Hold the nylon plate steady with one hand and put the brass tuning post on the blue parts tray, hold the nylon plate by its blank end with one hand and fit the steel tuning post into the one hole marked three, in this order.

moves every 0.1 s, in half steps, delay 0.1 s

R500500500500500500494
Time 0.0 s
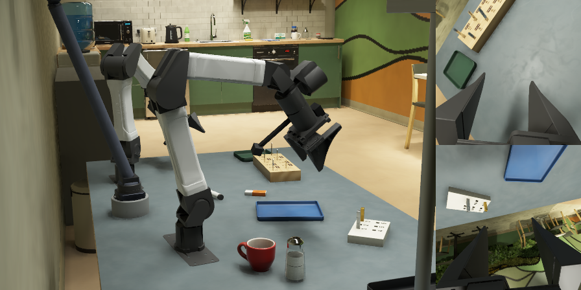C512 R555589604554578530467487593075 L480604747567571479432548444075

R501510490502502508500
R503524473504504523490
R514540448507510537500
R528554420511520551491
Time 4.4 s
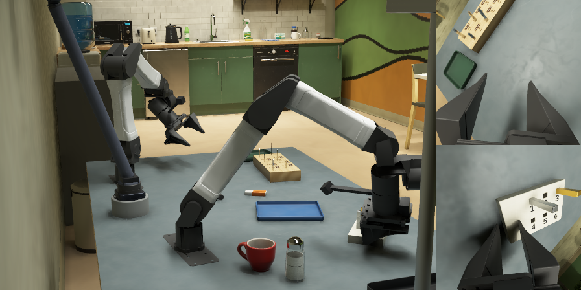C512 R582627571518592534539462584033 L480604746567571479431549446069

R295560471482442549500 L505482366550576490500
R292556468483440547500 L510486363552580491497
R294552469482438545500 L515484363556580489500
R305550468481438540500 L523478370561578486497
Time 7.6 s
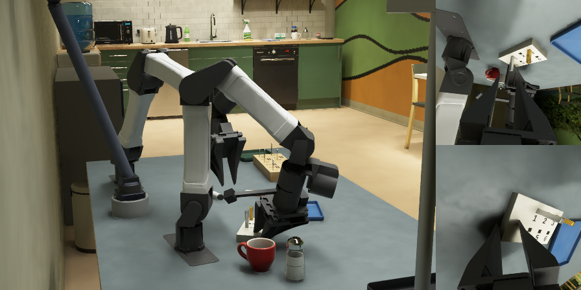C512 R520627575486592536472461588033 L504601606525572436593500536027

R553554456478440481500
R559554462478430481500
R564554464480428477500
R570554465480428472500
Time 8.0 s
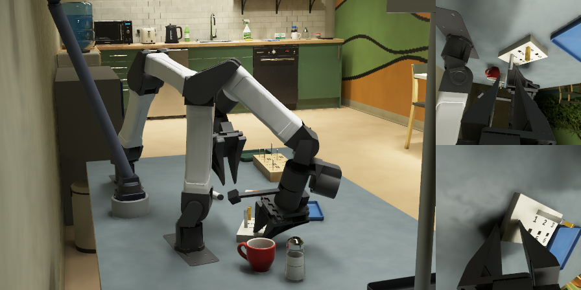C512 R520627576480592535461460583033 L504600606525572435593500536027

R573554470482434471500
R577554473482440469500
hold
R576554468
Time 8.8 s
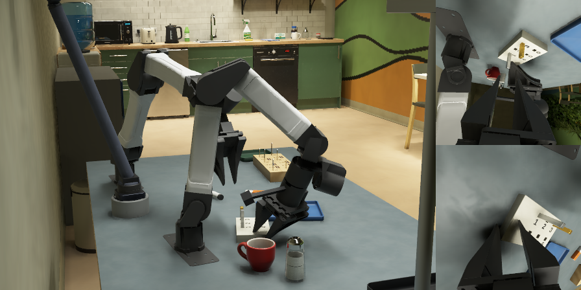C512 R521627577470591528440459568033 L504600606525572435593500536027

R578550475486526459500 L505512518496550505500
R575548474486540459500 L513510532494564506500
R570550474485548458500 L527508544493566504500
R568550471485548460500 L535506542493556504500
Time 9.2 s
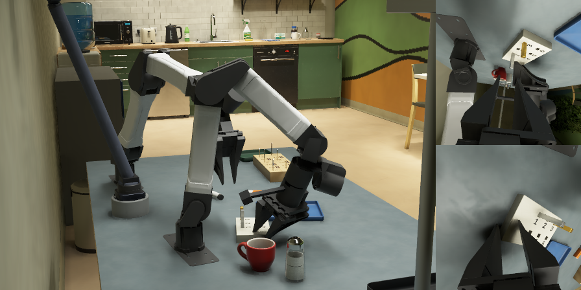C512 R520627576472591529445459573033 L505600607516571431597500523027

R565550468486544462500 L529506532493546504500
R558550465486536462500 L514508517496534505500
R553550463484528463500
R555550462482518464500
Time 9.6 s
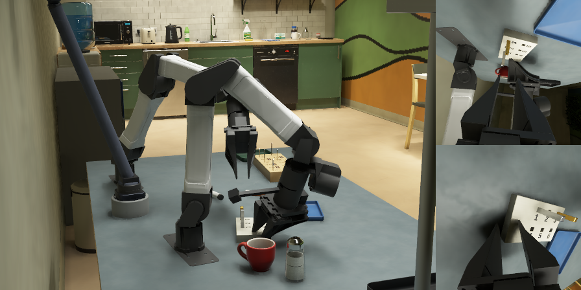C512 R520626576481592535463460584033 L513599613504568427600499504027

R555550462
hold
hold
R562554456477496467500 L499532482500502504500
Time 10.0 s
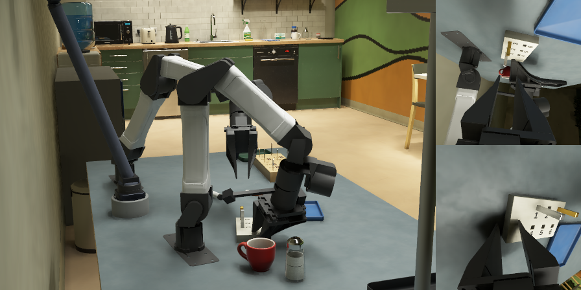C512 R519626576486592537470461587033 L512599614500568427600499499027

R567556453474494466497 L504550470499500503500
R563552457473492465500 L507568464
R562548463473490465497 L507578459501498502500
R560546464 L502586462
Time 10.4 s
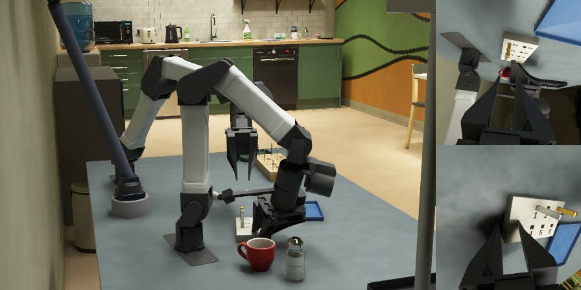C512 R519626576486592537470460587030 L513601612499568426600499499027

R561548461471490466497 L497586467505498504500
L498582469
R561548458472492467497 L503576469
L503570469
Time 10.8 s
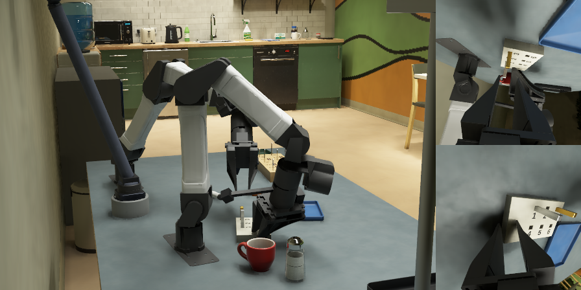C512 R519626577487592537469461587026 L512609608498568427600501498027

R562550456472492467497 L504564470
L506558469502496499500
L507554471
L508550473
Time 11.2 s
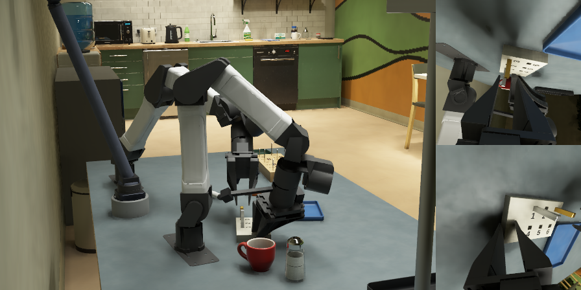C512 R519626577488592537469461587022 L512614604498568427600501498027

L508544473501498497500
L508536477
L510528481
hold
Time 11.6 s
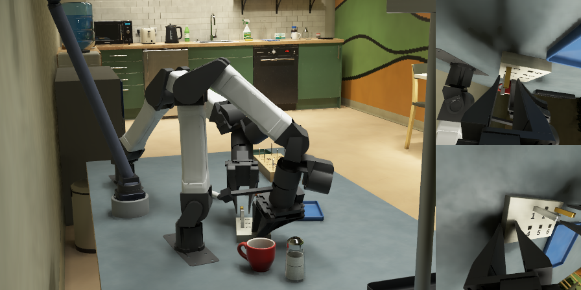C512 R519626577488592537469461587022 L512618601498568427600501498027

hold
hold
hold
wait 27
L510518490502496499472
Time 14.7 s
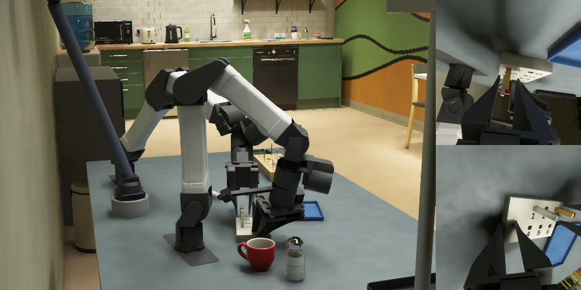C512 R519626577488592537469461587022 L512618601498568427600500498027

hold
hold
hold
hold
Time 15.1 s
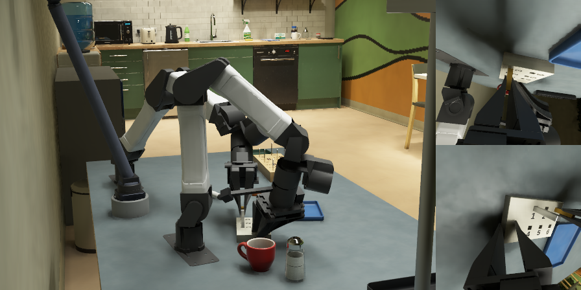C512 R519626577488592537469461587022 L511619601498568427600501498007

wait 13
L510480485497500495500
L509444483493500492500
L506422485
L504406491
L506410499493498492500
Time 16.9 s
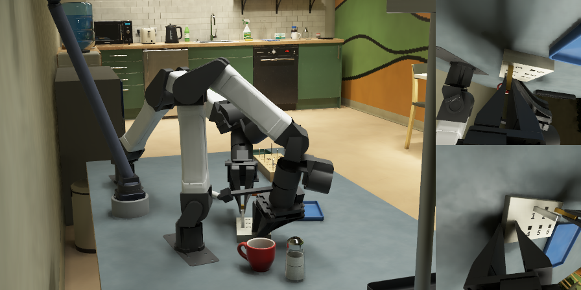C512 R519626577488592537469461587022 L511616601498568427600501498007

L512416509496494493500
L536422528496486493500
L561428551497476495500
L587438573498466497500
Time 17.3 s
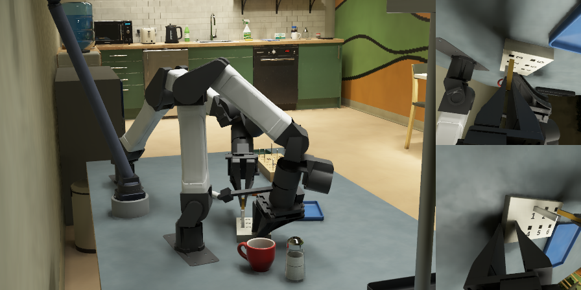C512 R519626577488592537469461587022 L513612601499568427600501499007

L608452593499460498500
L614472596502458499500
L604494586502462499500
L578514561
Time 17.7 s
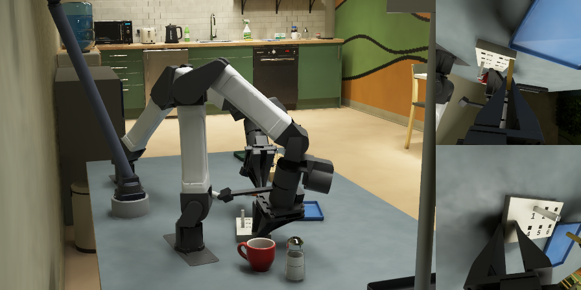C512 R519626577488592537469461587022 L527610614511568428599502516007

L552534539500484500500
L532548521500490500500
L518558508
L508562502502496503500
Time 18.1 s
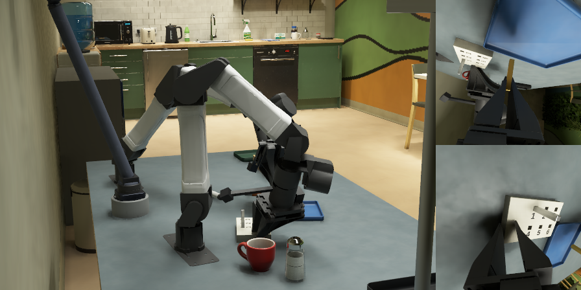C512 R519626577488592537469461587022 L535610621518568429597500524007

hold
hold
hold
hold
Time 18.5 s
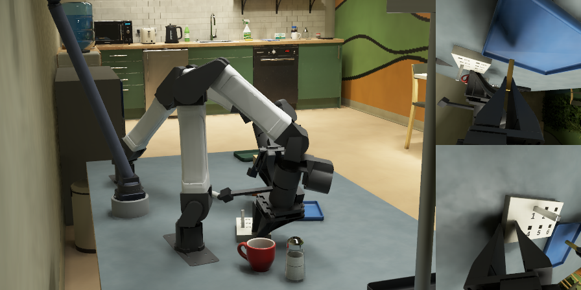C512 R519626577488592537469461587022 L534614621517569429597502525007

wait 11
L505530493499500498500
L504534486496502498500
L499548487497502499500
L495560491499502503500
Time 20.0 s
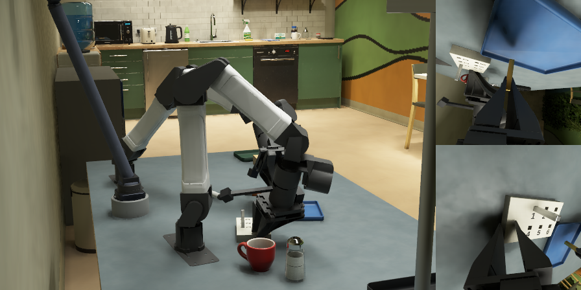C512 R519626577488592537469461587022 L535614620517568429597501524007

L492564493501502506500
L491566496502502508500
L491558496
hold
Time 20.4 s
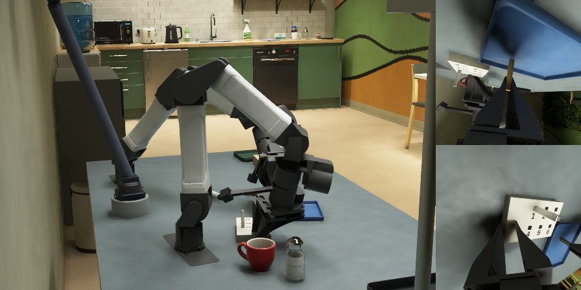C512 R519626577488592537469461587022 L534619620517568429597501524007

hold
L490546499
hold
hold
hold
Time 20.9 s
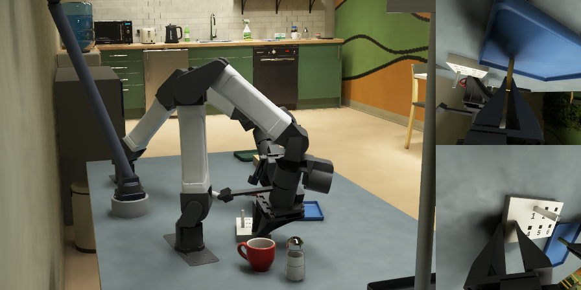C512 R519626577488592537469461587022 L535619620517568428597501524007

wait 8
L488546500505500509521
hold
hold
hold
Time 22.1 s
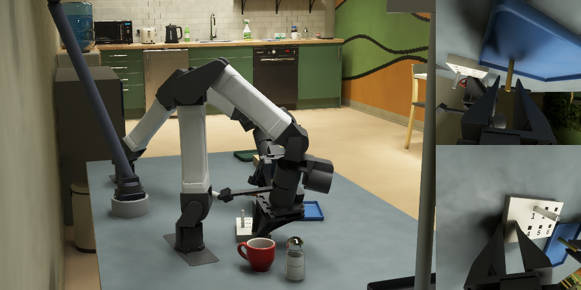C512 R519626577488592537469461587022 L534620620517568428597501524028

hold
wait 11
L491480500502502503500
L489426501498502501500
L487394501
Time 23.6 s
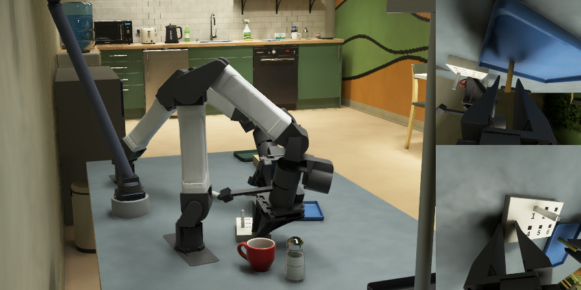C512 R519626577488592537469461587022 L534620620517568429597501524028

L484372493496502498500
L472368475495510491500
L446382457495520491500
L414402434498528492500
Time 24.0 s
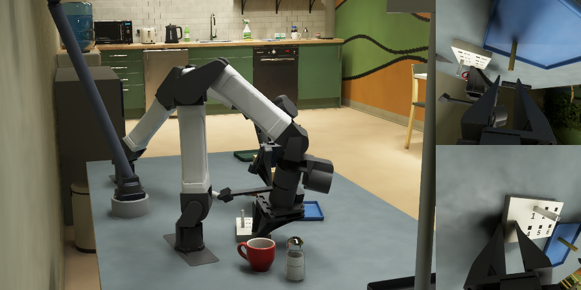C512 R519626577488592537469461587022 L534609619517568428597501523028

L391426417499534494500
L382462408503538498500
L386494408505536502500
L411502419505530502500
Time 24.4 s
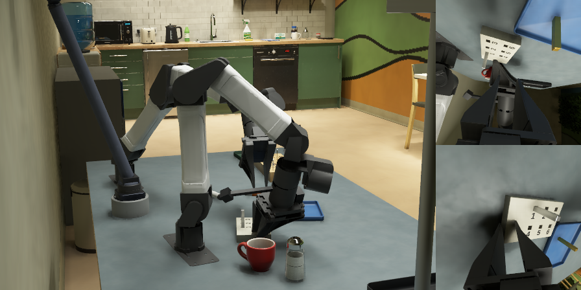C512 R519626577488592537469461587022 L521604607506568427600499508028

L440512430503522501500
R561550454473490469497 L472528442502510499500
L492548454503500501500
L503558464
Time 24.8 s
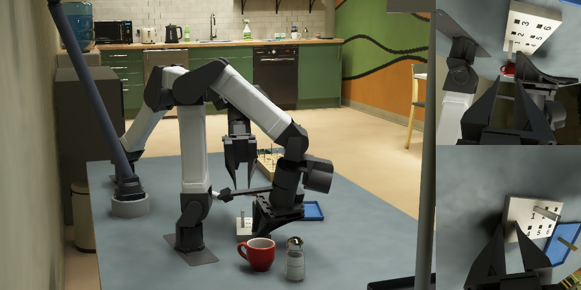C512 R519626577488592537469461587022 L511601596500567426600497497028

L512554468
L515540473
hold
hold
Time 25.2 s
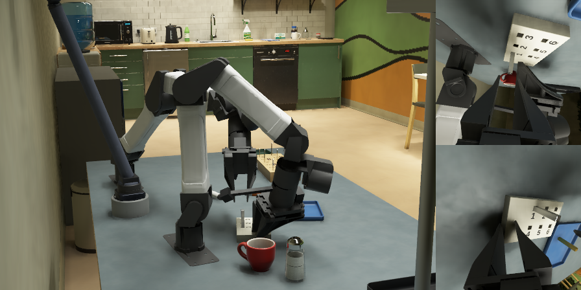C512 R519626577488592537470461587022 L510608594499569428600500498028

L511512482
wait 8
L508522477498498501500
L507532468
L507540464
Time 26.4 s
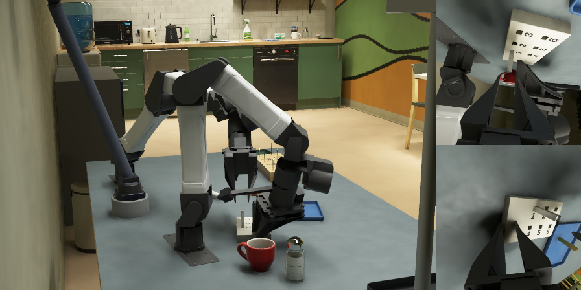C512 R519626577488592537470461587022 L511607593500568427600499498028

L506544462498498501500
L506544467
L511538466
L512534468
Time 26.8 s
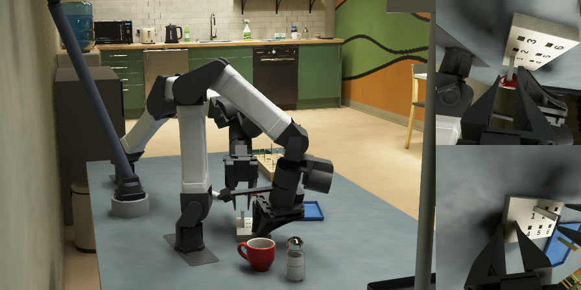C512 R519626577488592537470461587022 L510612590498569427600501498028

L512530468498498497500
hold
hold
L508516482
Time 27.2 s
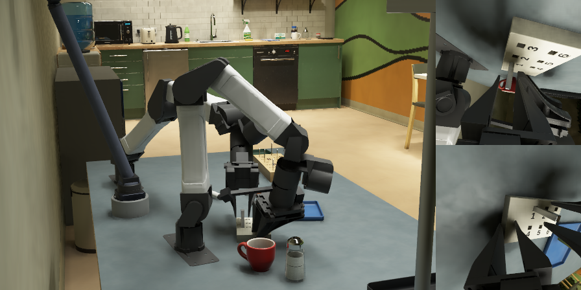C512 R519626577488592537470461587022 L511615588498569427600501498028

hold
L510514485
hold
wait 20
L508514486499496498472
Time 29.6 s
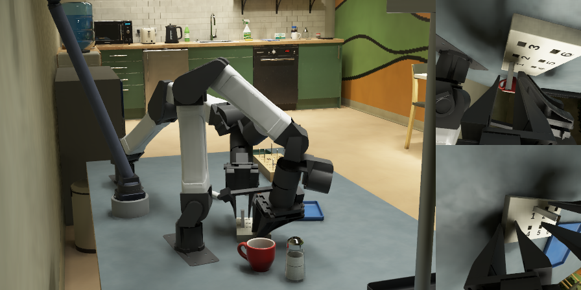C512 R519626577488592537470461587022 L511615587498568427600501498028

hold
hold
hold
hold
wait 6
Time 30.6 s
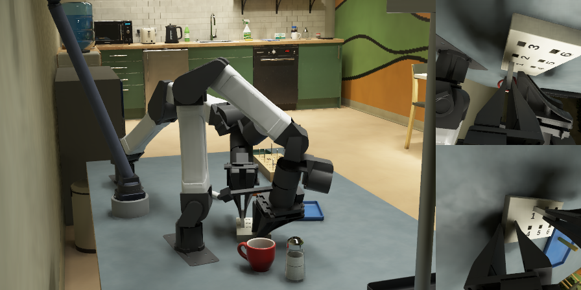C512 R519626577488592537470461587022 L511615587499568427600501499007

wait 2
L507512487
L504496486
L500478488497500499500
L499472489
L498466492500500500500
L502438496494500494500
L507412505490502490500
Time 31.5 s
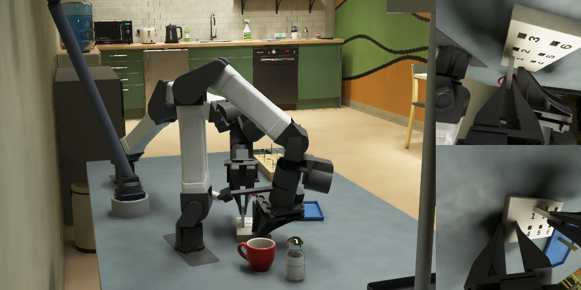C512 R519626577488592537470461587022 L511612587499568427600500499008

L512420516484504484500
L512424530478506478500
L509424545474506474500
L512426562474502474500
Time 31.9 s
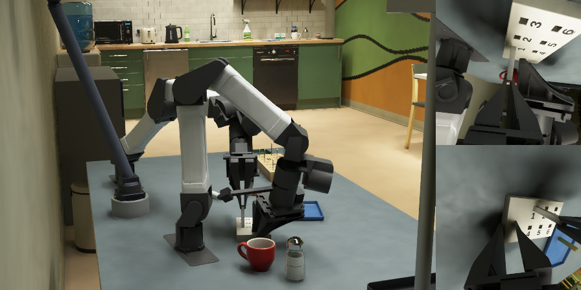C512 R519626577488592537470462587022 L512608587500565424600498498006

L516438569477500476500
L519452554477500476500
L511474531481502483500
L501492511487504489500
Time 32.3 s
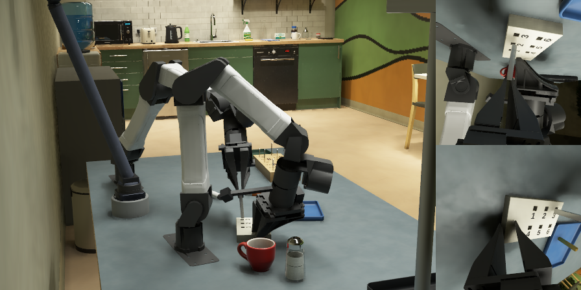C512 R519626577488592537470462587022 L511605599505562421600492499006

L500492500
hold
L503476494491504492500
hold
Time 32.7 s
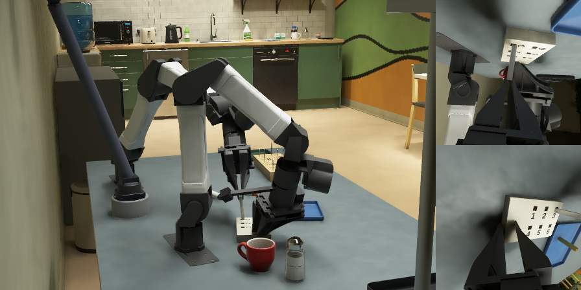C512 R519626577488592537470462587021 L511608601505560420600491500006

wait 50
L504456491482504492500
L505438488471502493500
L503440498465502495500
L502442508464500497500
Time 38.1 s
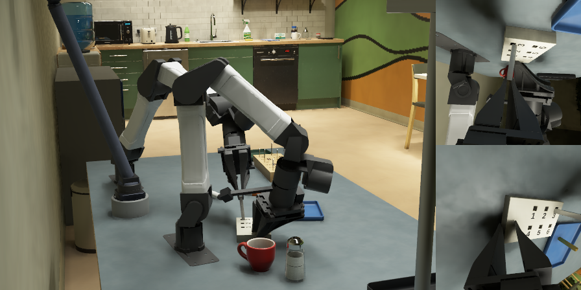C512 R519626577488592537470462587021 L511608601505558419599490499006

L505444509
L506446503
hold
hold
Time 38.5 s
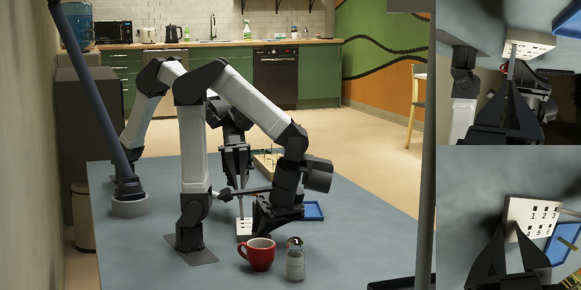C512 R519626577488592537470462587021 L511607603505552414600492501006

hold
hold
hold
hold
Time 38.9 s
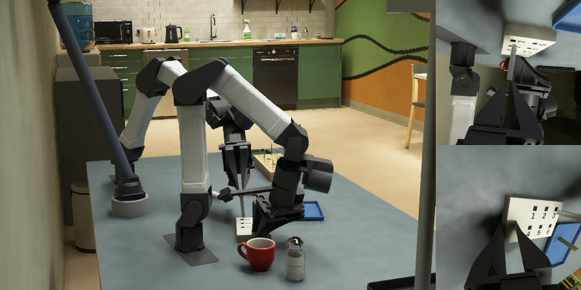C512 R519626577488592537470462587021 L512606602505549413600491501006

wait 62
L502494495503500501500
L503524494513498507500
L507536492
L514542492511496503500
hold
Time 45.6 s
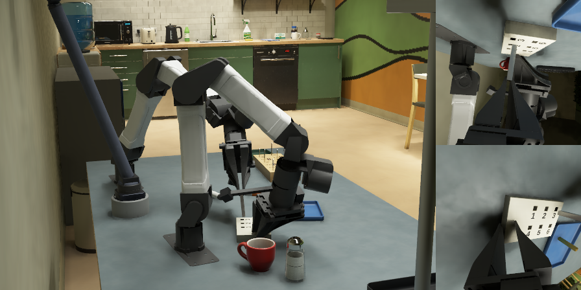C512 R519626577488592537470462587021 L512606602505550414600492501006

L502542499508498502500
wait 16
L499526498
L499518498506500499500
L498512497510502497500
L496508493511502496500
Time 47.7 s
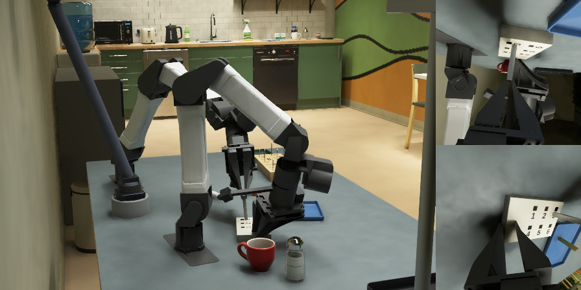C512 R519626577488592537470462587021 L513608601505551414600492501006

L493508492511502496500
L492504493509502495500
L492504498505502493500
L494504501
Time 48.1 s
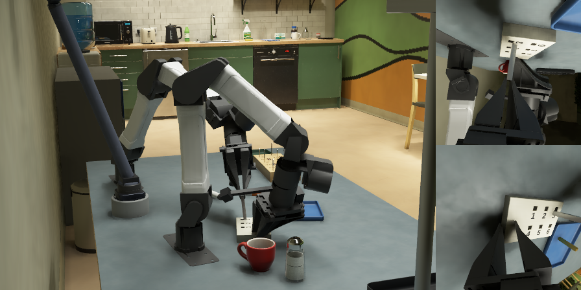C512 R519626577488592537470462587021 L511608600505553416600490500006

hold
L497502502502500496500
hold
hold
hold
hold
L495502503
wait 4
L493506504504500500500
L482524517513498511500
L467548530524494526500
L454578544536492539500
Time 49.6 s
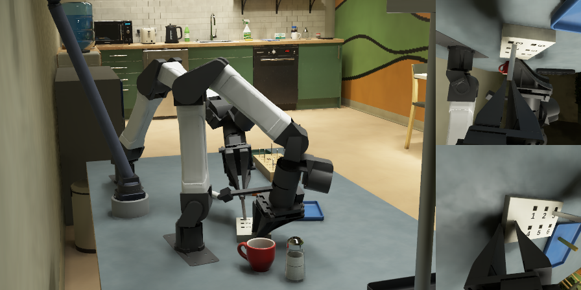C512 R519626577488592537470462587021 L511608600506554416599489500006

L442602556545492548500
L444608555546492550500
L449606547545492548500
L447600548544494546500
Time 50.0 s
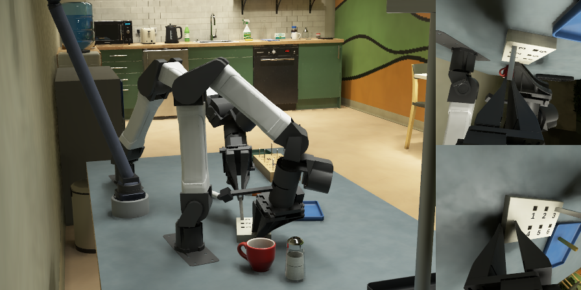C512 R519626577488592537470462587021 L510610601503559419600495500006

L449598547546494545500
L453596543
L455596539
L455594539
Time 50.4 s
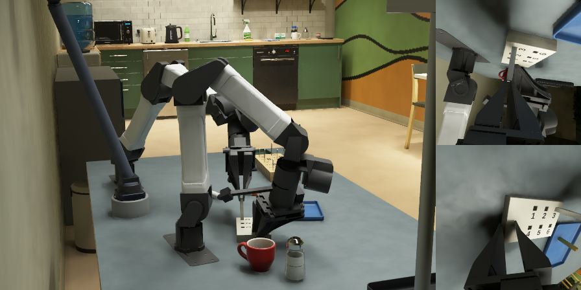C512 R519626577488592537470462587021 L511610601500563422600500500006

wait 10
L464576541529496523500
L471580542525496516500
L472582544
L472582544525496516500
hold
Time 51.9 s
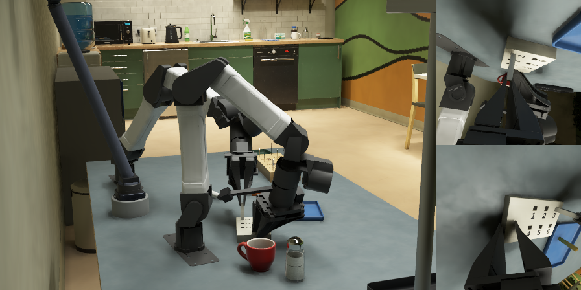C512 R519626577488592537470462587021 L511613600499565424600502500006

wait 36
L473576538525498516500
L489540518514498508500
L506504499500500500521
L509496495499500498500
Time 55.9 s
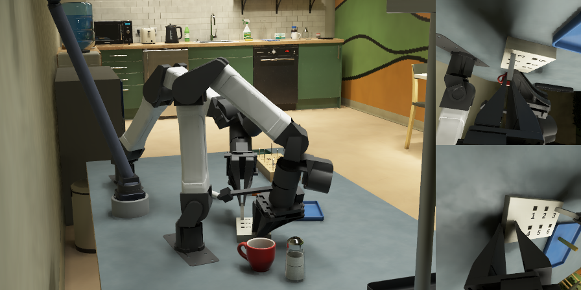C512 R519626577488592537470462587021 L511613601499564423600501500011

L509496492
hold
hold
hold
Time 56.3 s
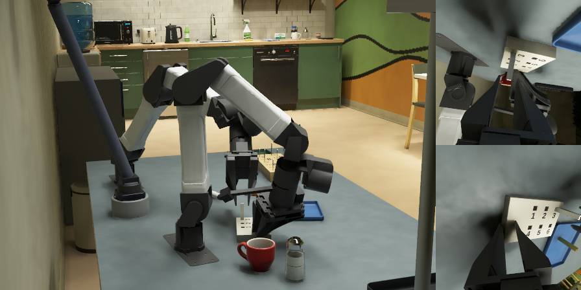C512 R519626577488592537470462587021 L512612600500564423600501501027

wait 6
R560548455 L498472513499502498500
R560546455476490470500 L493442529499504498500
L491416542498504497500
R569548452475490468500 L488392553498504497503
R622552431470496455500 L487390570505498493500
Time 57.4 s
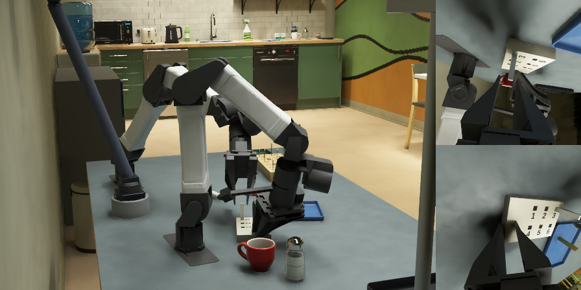C512 R519626577488592537470462587021 L511611603499565424600502500027

R678556409468502443500 L478402583516492491510
R707560395465510442500 L452418598533488489500
R729560385464514440500 L424432614548484487508
R736564385464516440500 L405444625558478488500
